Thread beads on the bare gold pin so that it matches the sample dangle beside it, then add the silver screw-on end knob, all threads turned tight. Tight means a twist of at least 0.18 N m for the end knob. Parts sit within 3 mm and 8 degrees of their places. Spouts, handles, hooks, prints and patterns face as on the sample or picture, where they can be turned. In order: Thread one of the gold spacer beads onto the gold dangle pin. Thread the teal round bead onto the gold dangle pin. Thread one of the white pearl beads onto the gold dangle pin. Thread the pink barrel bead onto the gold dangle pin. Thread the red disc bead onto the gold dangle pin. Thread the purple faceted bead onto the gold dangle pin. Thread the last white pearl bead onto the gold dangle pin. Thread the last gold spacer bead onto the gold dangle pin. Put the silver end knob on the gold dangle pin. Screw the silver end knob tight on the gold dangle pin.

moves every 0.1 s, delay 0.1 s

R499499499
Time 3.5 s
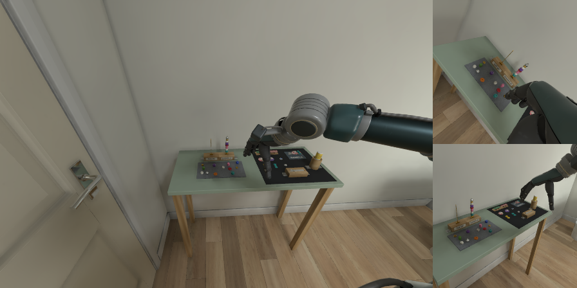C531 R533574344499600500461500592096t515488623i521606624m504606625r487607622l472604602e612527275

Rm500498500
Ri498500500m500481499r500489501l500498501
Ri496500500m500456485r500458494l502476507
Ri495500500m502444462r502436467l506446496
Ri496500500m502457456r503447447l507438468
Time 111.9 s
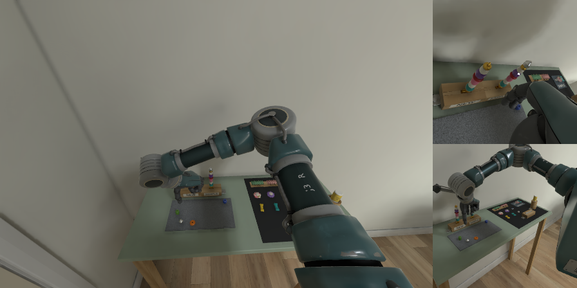C531 R473614344500600500567500575070t515506624i524589626m506593626r490541566l479539560e535538329

R471526475t500513500i500489500m500488500
R474524476t500511500i500488500m500488500
R479519481t500509500i500488500m500488500
R486513487t500507500i500494500m500488500
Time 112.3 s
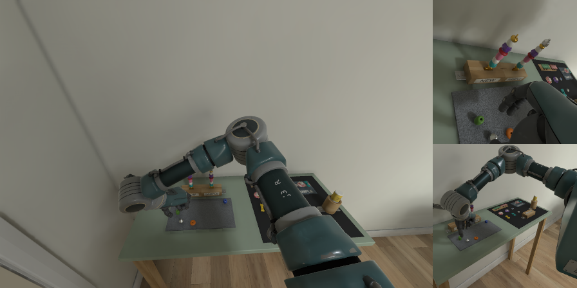C531 R462624334500600500566500575040t515521624i524574626m506577626r490541566l479539560e521544329

R492507492t500502500i500495500m500494500
Rt500503500m500495500
Rt500505499i500494499m500497499r500500499l500500499
Rt500501500i500499500m500498500r500499500l501500500
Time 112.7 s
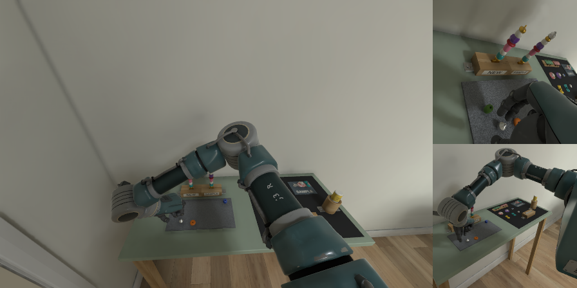C531 R459627331500600500566500575027t515526624i524568626m506568626r490541566l479539560e517547328

hold
Rt500499500r500500501
R500500499
R503502499
R507505499
R512508499
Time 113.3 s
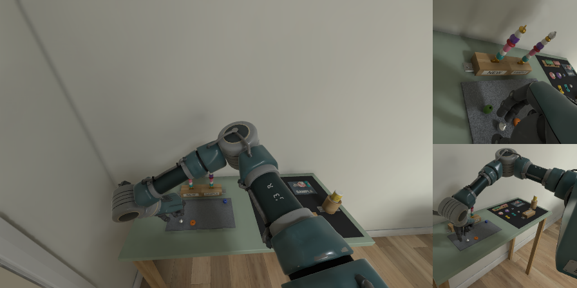C531 R460627332500600500566500575024t515527624i524567626m506567626r490540566l479539560e517547328

R515510499
R512513499
R507514499
R502512499
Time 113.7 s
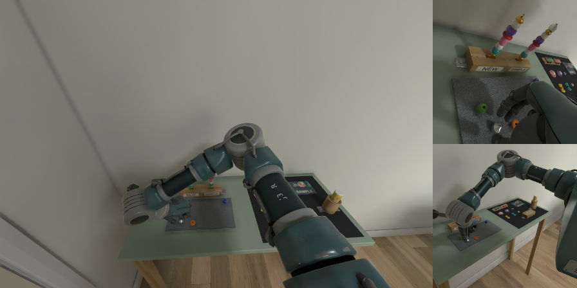C531 R465632332500600500566500575024t515527624i524567626m506567626r490540566l479539560e521549329

R500510499e497505500
R499506499e495502499
hold
hold
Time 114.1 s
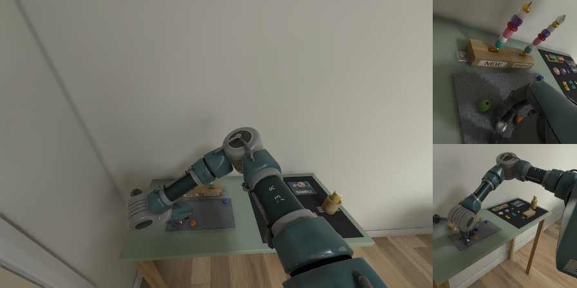C531 R466637332500600500566500575024t515527624i524567626m506567626r490540566l479539560e520552329

hold
Rt500504501i500494500m500494500
hold
Rt500504500i500494499
Rt500506500i500494500m500494500
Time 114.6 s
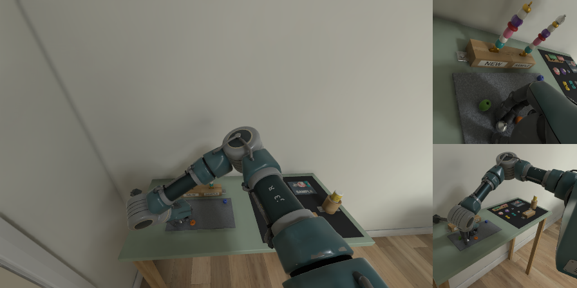C531 R466636332500600500566500575019t515529625i524563626m506563626r490540566l479539560e520551329

Rt500506500i500495500m500494500
Rt500505500i500495500m500494500
Rt500501499i500494499m500499499
Rt500504499i500498500m500497499
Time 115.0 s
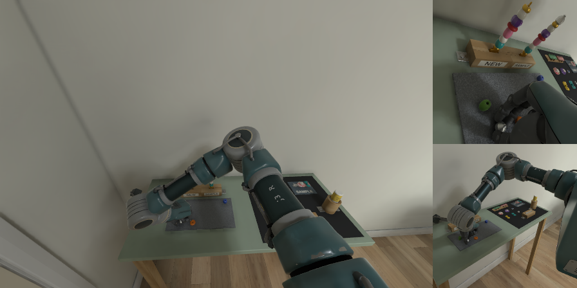C531 R466636332500600500566500575010t515533625i524557626m506558626r490540566l479539560e520551329

Rt500509498i499498499m500496498r500500499l500500499
Rt501511497m500495498r500500497l500500497
Rt501511497i499498499
Ri499496499m500494498r500500497
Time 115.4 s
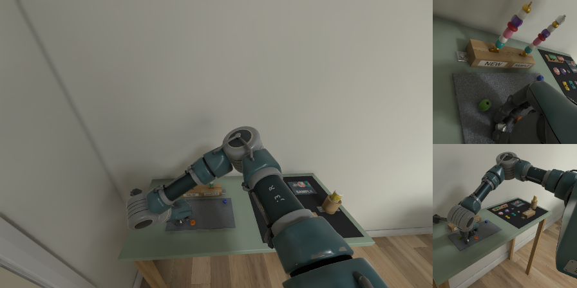C531 R466636332500600500566500575008t515533625i524556626m506557626r490540565l479539559e520551329

Rt500509498r500500497l501500497
Rr500500497
hold
R500498499r500500497l500501498
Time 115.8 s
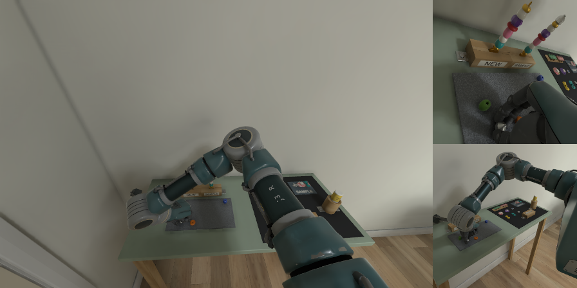C531 R466636332500600500566500575008t516534625i524556626m507557626r490540561l479539555e520551329

R500492499
R500483501
R500472505r499501499l500501499
R502465513
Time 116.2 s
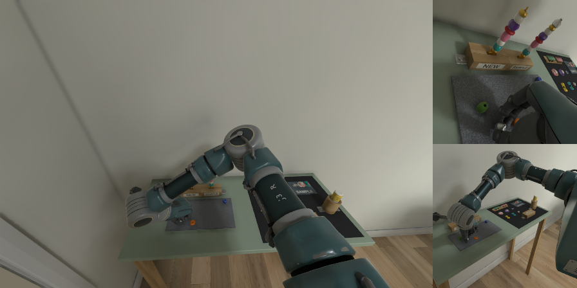C531 R466633332500600500566500575008t516534625i524556626m507557626r491540559l479540553e521549329

R504461524
R505461532r500501499e516477498
R505461535e514478497
R505461534e514482497
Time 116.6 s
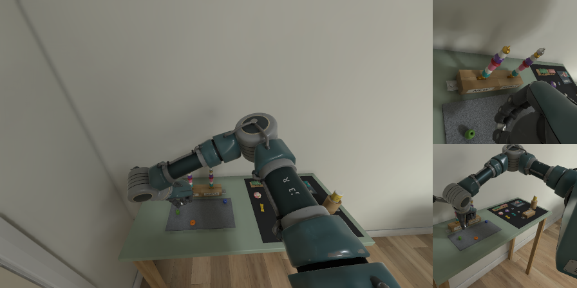C531 R467618342500600500566500575008t516534625i524556626m507557626r490541558l479541553e527541329

R505461534e511485497
R505465535e508487497
R505475536e505493498
R505486533e502499500
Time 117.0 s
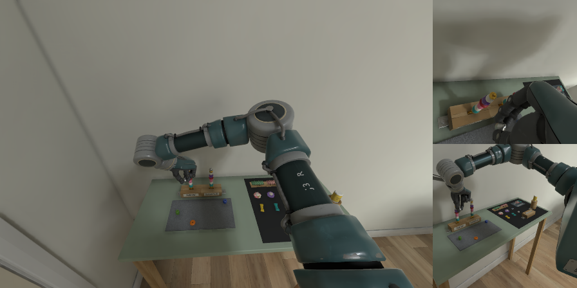C531 R469602357500600500566500575008t516534625i524556626m507557626r490541558l479541552e533533328

R504495524
R503499513
hold
hold
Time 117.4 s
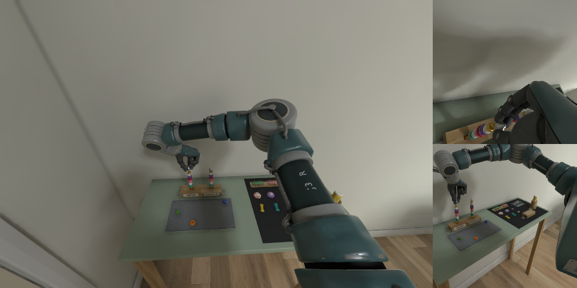C531 R471599368500600500566500575008t516534625i524556626m507557626r490541558l479541552e534533327

hold
hold
R498502500
R496505501
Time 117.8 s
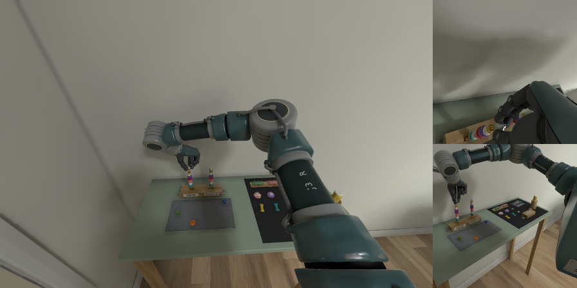C531 R471599368500600500566500575008t516534625i524556626m507557626r490541558l479541552e534533328

R497507501t499510497r500501499
R498505500
R500503499
hold
